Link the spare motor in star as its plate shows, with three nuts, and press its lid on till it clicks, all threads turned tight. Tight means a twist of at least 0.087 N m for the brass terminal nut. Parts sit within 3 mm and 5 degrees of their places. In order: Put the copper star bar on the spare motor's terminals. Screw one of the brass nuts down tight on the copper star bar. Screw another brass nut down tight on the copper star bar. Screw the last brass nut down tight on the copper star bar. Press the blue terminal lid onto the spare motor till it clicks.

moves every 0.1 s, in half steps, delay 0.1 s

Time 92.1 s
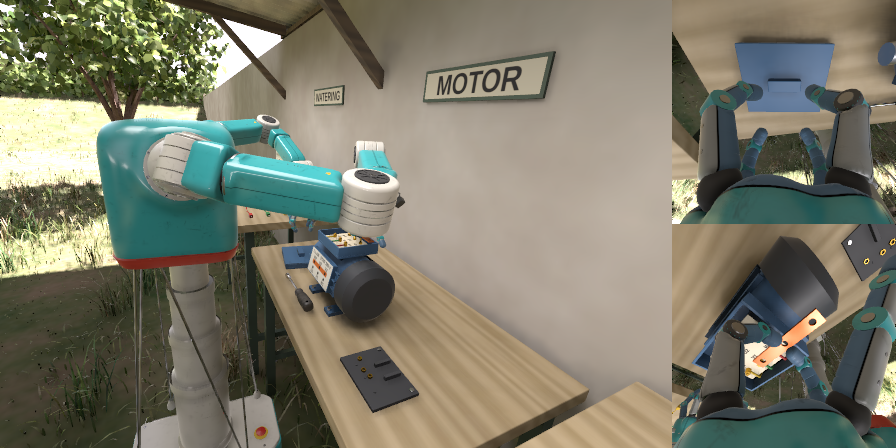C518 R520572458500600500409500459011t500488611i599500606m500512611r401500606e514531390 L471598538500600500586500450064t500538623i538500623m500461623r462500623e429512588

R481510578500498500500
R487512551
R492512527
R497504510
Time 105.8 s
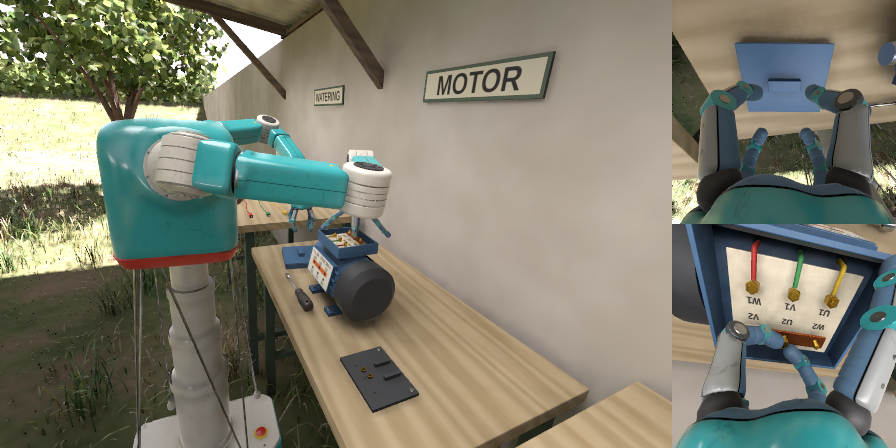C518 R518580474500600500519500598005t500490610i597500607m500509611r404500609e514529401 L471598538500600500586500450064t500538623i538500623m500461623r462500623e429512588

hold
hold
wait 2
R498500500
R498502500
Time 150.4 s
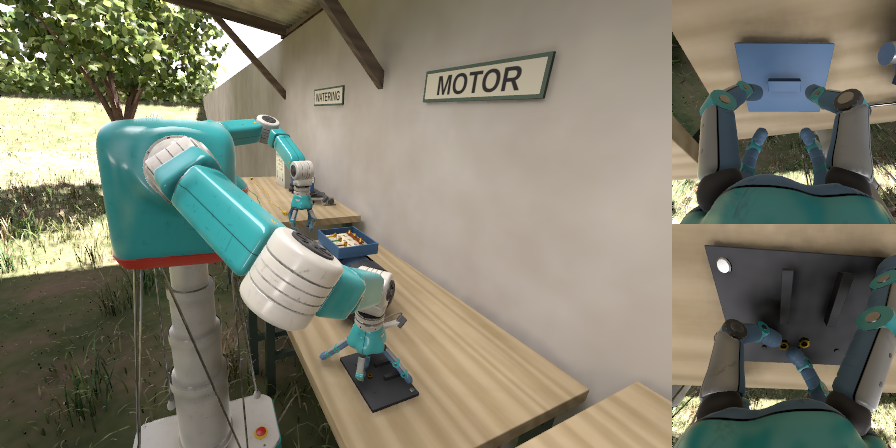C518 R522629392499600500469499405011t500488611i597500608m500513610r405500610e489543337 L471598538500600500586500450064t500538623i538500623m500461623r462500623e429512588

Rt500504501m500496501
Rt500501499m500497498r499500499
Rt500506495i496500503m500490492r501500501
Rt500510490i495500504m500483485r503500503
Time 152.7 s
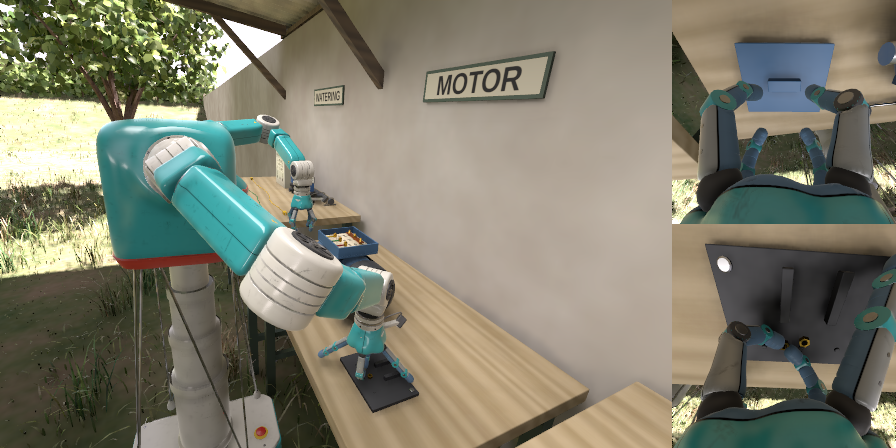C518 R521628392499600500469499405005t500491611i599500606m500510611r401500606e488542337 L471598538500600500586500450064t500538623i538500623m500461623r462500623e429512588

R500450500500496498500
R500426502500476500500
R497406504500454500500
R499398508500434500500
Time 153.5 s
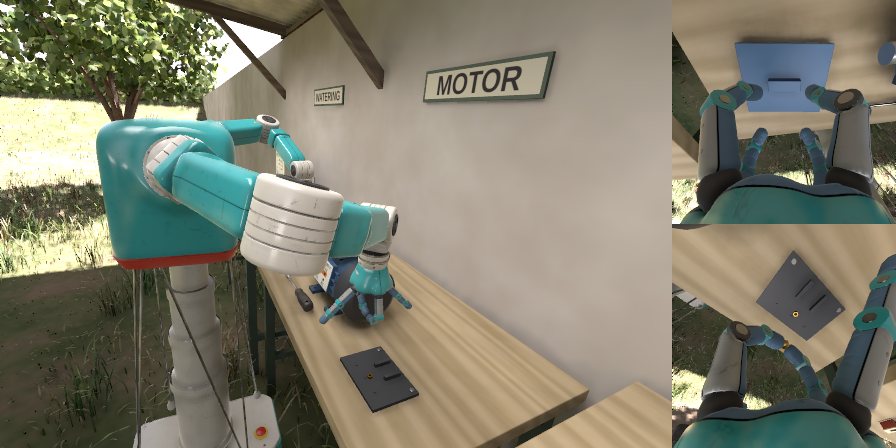C518 R522590399500600500558500419005t500491611i598500607m500510611r401500606e489523335 L471598538500600500586500450064t500538623i538500623m500461623r462500623e429512588

R498416552500398500500
R498426566500396500500
R499438577500394500500
R499454587500394500500
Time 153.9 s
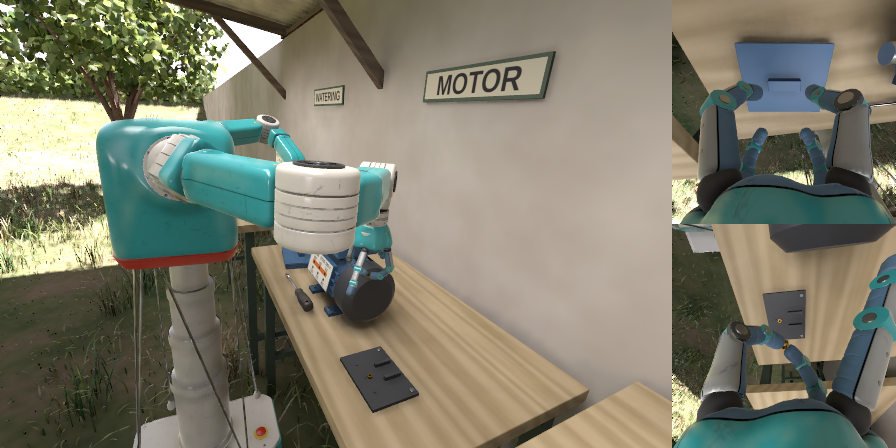C518 R522575414500600500599500484005t500491611i598500607m500510611r401500606e498522343 L471598538500600500586500450064t500538623i538500623m500461623r462500623e429512588

R500470595500396500500
R500484597500398500500e550512586
R498492599500400500500e544506587
R498496599502404498500e537512592
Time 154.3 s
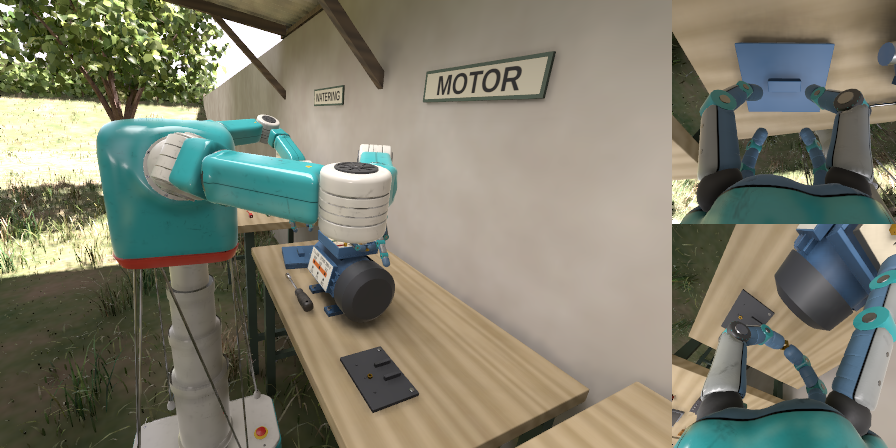C518 R522572433500600500587500549005t500491611i598500607m500510611r401500606e509524362 L471598538500600500586500450064t500538623i538500623m500461623r462500623e429512588

R498500599502408498500e529514591
R500504599500416498500
R498508597500426500500
R498512585500450500500
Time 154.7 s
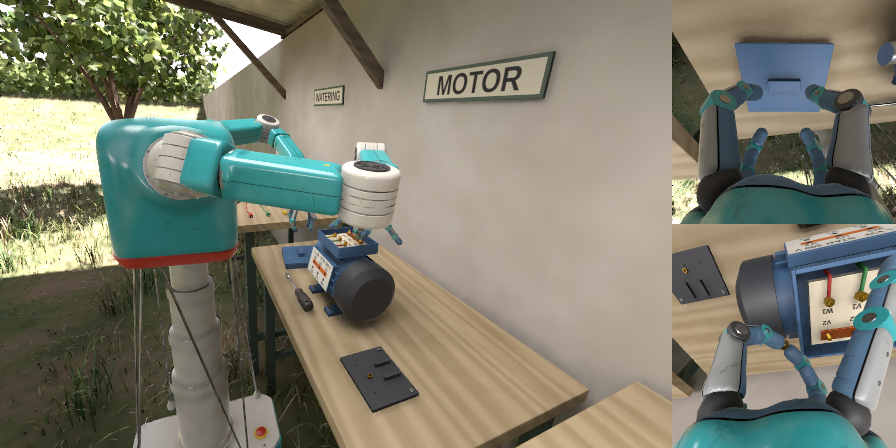C518 R522573455500600500540500591005t500491611i598500607m500510611r401500606e514526383 L471598538500600500586500450064t500538623i538500623m500461623r462500623e429512588

R498514566502474498500
R498514540502490498500
R497514520
hold
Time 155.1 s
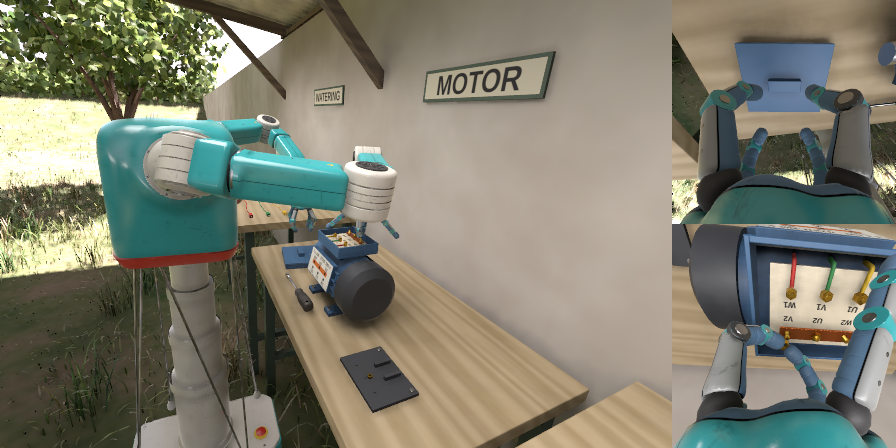C518 R522577465500600500529500596005t500491611i598500607m500510611r401500606e514528393 L471598538500600500586500450064t500538623i538500623m500461623r462500623e429512588

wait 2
R498498500
hold
R500500500500496500500
R500502498500490500500
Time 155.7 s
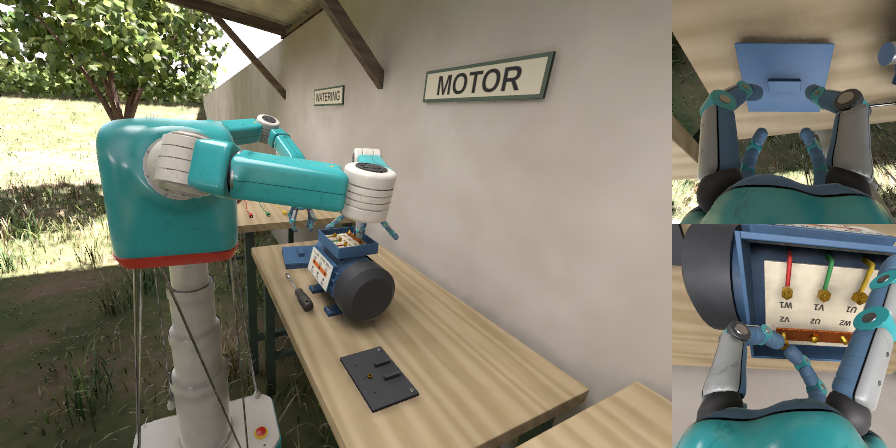C518 R522578465500600500529499596005t500491611i598500607m500510611r401500606e514529393 L471598538500600500586500450064t500538623i538500623m500461623r462500623e429512588

R500504498500490500500
R498504498
R498504500
R498502500
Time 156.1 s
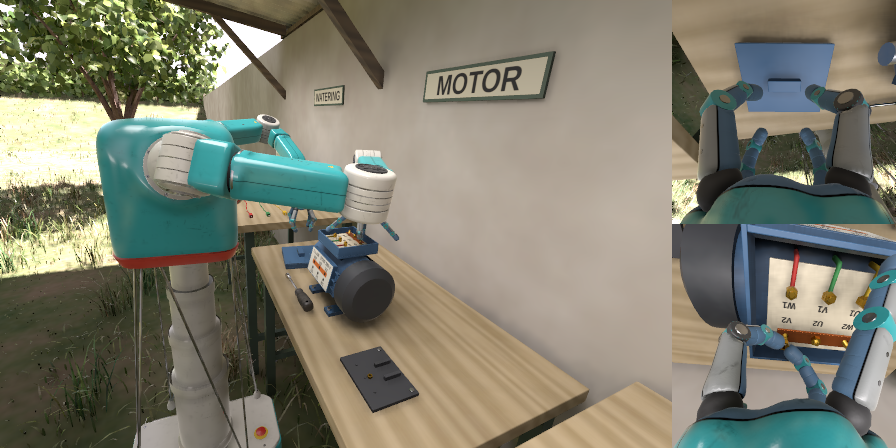C518 R522579465500600500524499597005t500491611i598500607m500510611r401500606e514529393 L471598538500600500586500450064t500538623i538500623m500461623r462500623e429512588

R498502500
hold
R498500500
hold
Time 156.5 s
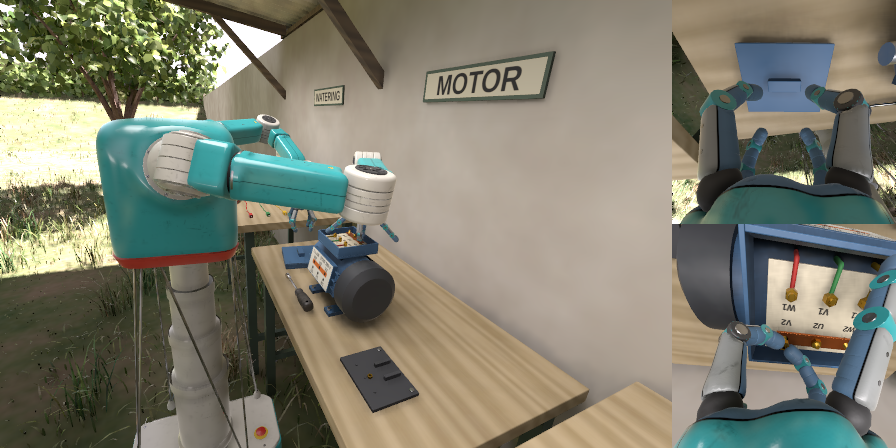C518 R522580465500600500524500597005t500491611i598500607m500510611r401500606e514530393 L471598538500600500586500450064t500538623i538500623m500461623r462500623e429512588

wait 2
R498500500
hold
R498502498
hold
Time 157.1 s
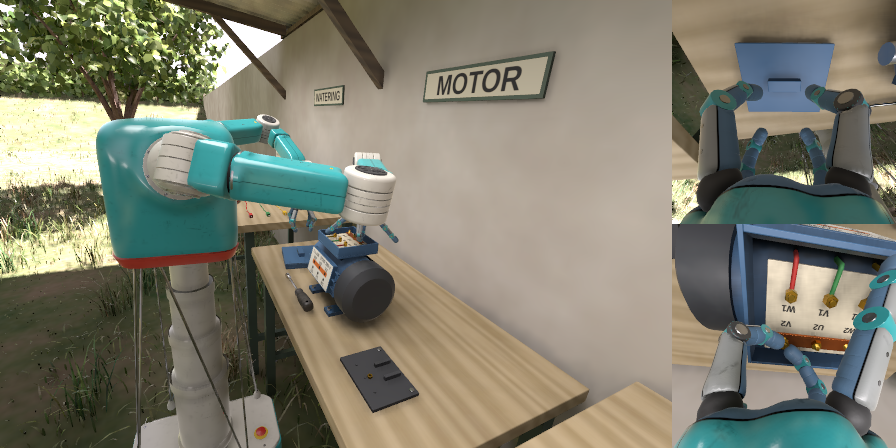C518 R522580465500600501524499597005t500491611i598500607m500510611r401500606e514530393 L471598538500600500586500450064t500538623i538500623m500461623r462500623e429512588

R500502500
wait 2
R500502500500544500500
R500500500500590500500
R500500500500606502500
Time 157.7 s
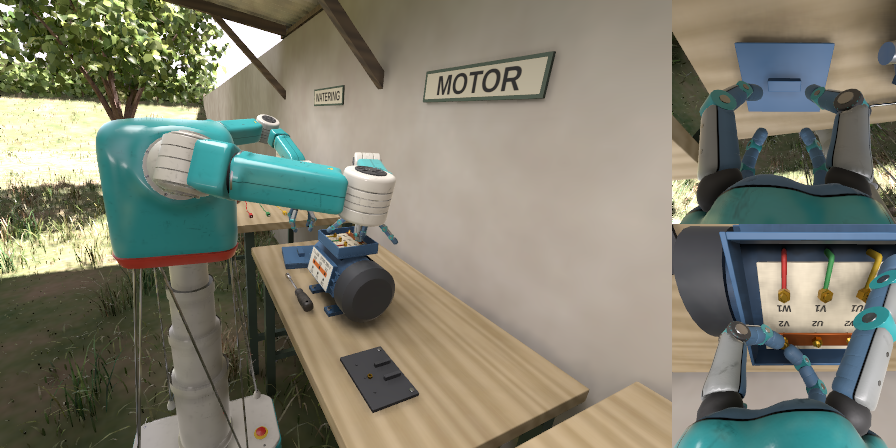C518 R522580465501600501553499585005t500491611i598500607m500510611r401500606e514530393 L471598538500600500586500450064t500538623i538500623m500461623r462500623e429512588

R500500500500608502500
R500500500498610500500
R500500500498610500500
R500500500500610500500e498518500
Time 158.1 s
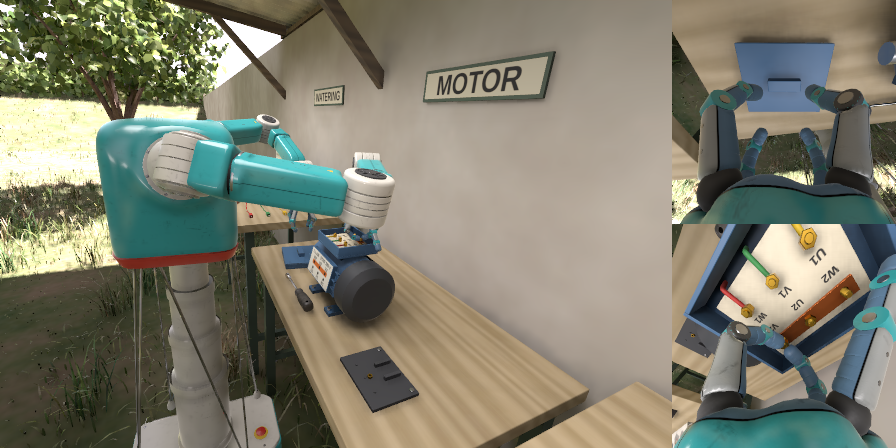C518 R522580465500600499598500520005t500491611i598500607m500510611r401500606e514532394 L471598538500600500586500450064t500538623i538500623m500461623r462500623e429512588

R498500500500610500500
R498500500500608500500
R500500498500608500500
R498500498500608500500
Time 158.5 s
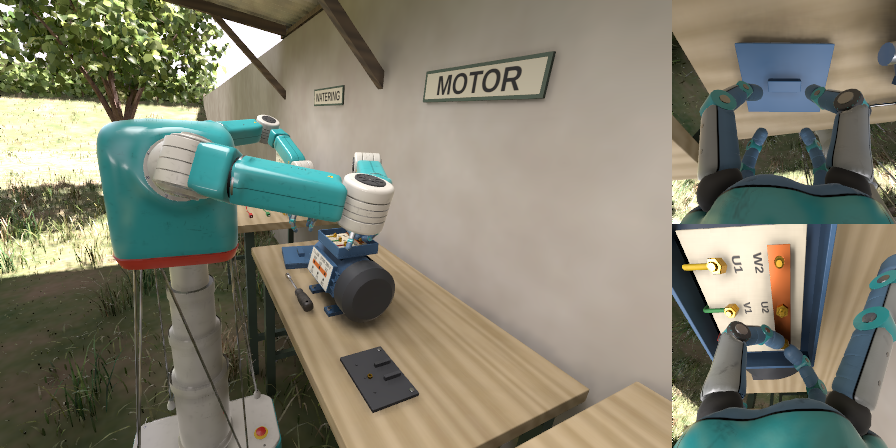C518 R522580465500600500582500442005t500491611i598500607m500510611r401500606e514535394 L471598538500600500586500450064t500538623i538500623m500461623r462500623e429512588

R498500500500608500500
R498500500500608500500
R498500498500608502500
R498500500500608502500
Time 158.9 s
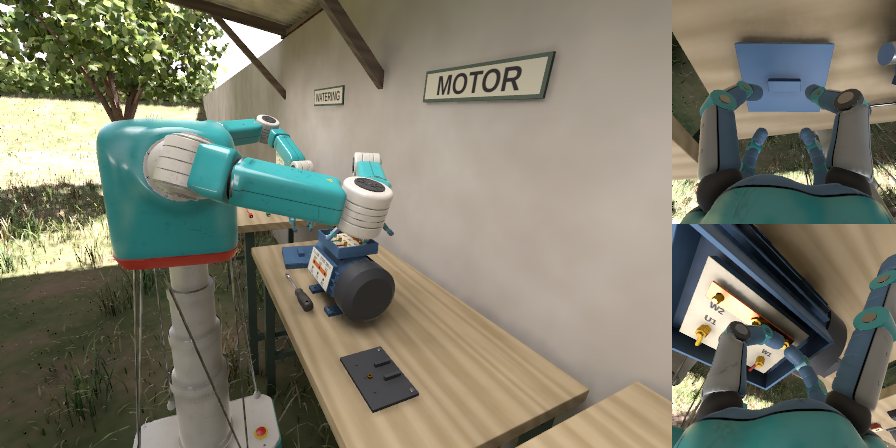C518 R522580465500600500514500401005t500491611i598500607m500510611r401500606e513537394 L471598538500600500586500450064t500538623i538500623m500461623r462500623e429512588

R498500500500608500500e500498500
R498500498500608500500
R498500500500608500500
R498500500500608500500
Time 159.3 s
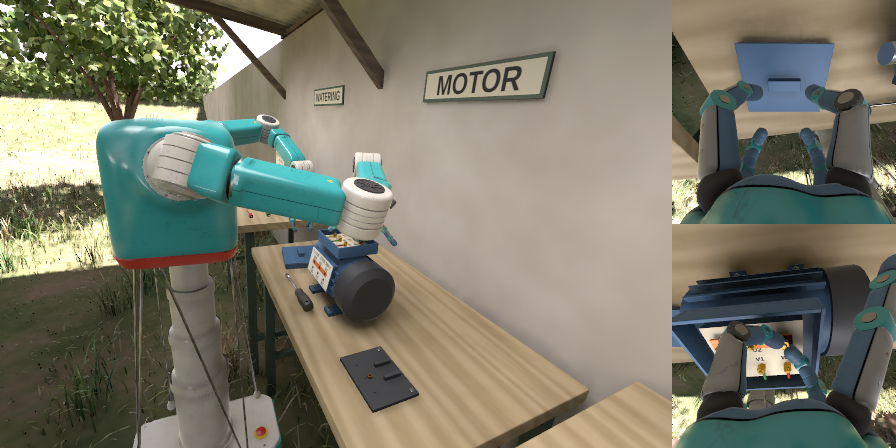C518 R522580465500600500438500422005t500491611i598500607m500510611r401500606e513537394 L471598538500600500586500450064t500538623i538500623m500461623r462500623e429512588

R498500500500608500500
R498500500500608502500e502492500
R498500500500608502500
R498500500500608500500
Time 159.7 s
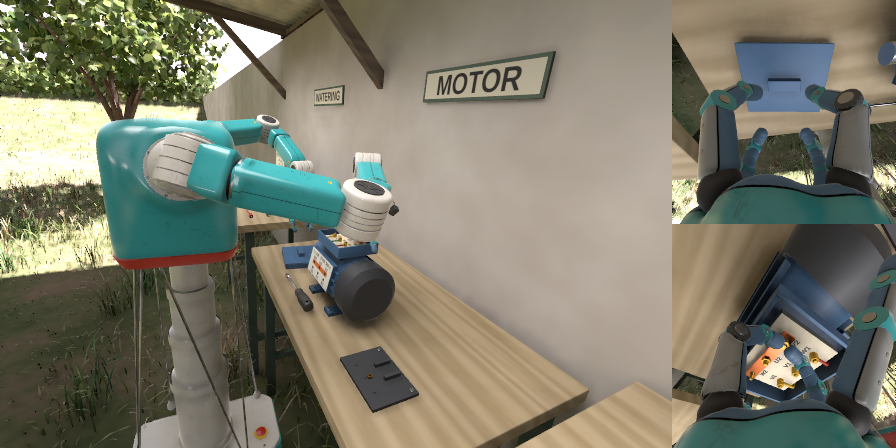C518 R522581465499600500400499492005t500491611i598500607m500510611r401500606e513537394 L471598538500600500586500450064t500538623i538500623m500461623r462500623e429512588

R498500500500606500500
R498500500500596500500
R498500500500584500500e500502500
R498500500500564500500e502488498
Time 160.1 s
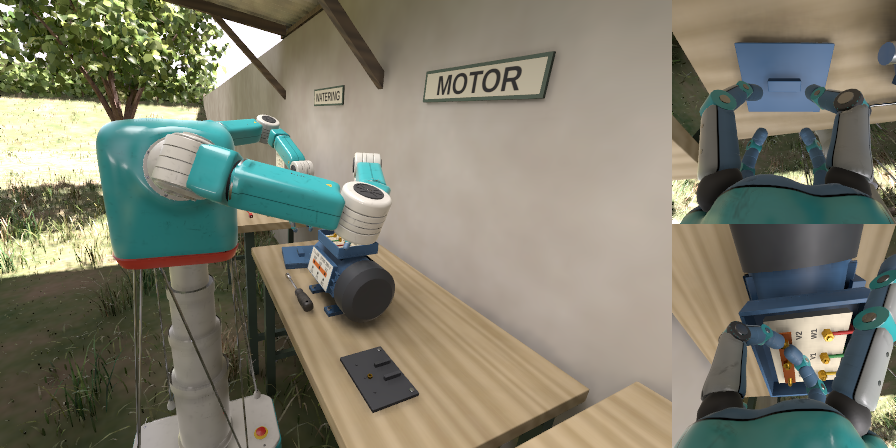C518 R522581465500600500420500560005t500491611i598500607m500510611r401500606e513538394 L471598538500600500586500450064t500538623i538500623m500461623r462500623e429512588

R498500500500540502500
R498500500500520502500
hold
hold
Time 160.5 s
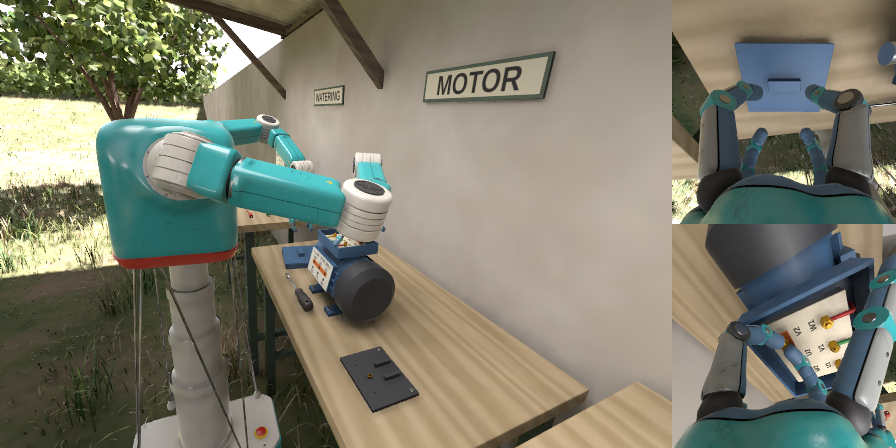C518 R522581465499600500433500574005t500491611i598500607m500510611r401500606e513537394 L471598538500600500586500450064t500538623i538500623m500461623r462500623e429512588

Rt500509492m500485488
R498498500500496498500t500503498m500494497
R498496500500482498500t500499500m500501500
R498492500500462500500t500498500m500502500
R498492500500430500500t500496500m500504500
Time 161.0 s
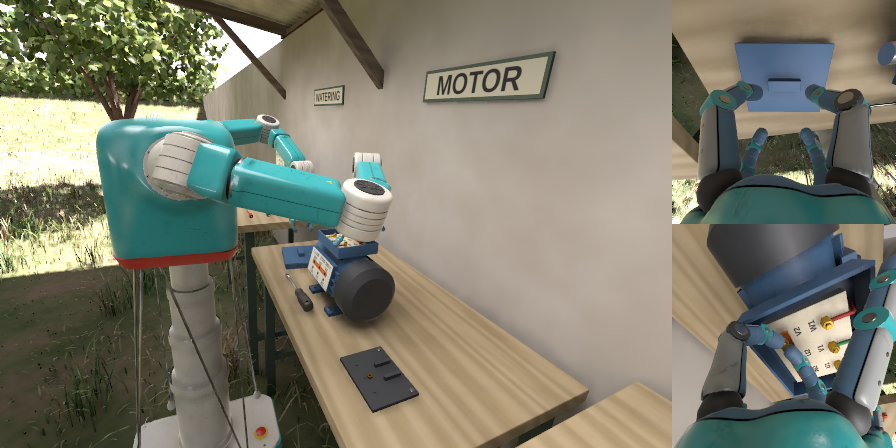C518 R522580465500600500423500564006t500490611i598500607m500510610r401500606e513536394 L471598538500600500586500450064t500538623i538500623m500461623r462500623e429512588

R500492498500402500500t500497500
R500492498500390500500t500497500r501500501
R498494500500388498500i499500501
R498498500500388498500r502500502
